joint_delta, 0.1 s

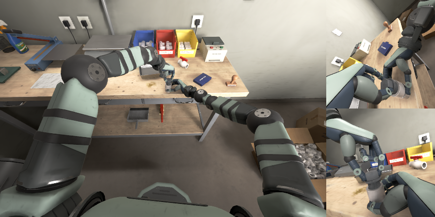R joints 85 21 58 61 -23 -8 -13, 674 20 930, 3 93 -38, 98 4 18, 32, tips 13 16 104, 18 61 105, 3 60 105, -11 57 102. L joints 118 1 28 56 3 -32 -43, 676 23 984, 5 0 -100, -69 73 -3, 10, tips 19 -24 104, 18 -55 105, 5 -38 53, -8 -36 47. Torso joints 701. Camera 130 6 1426, 61 5 -79, 8 -100 0

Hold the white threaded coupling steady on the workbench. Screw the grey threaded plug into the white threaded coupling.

R498499501498499499500485t501524494i499486496m500492497r500497499 L496500499501499504499490t501477491i498523490m500500500r500501501
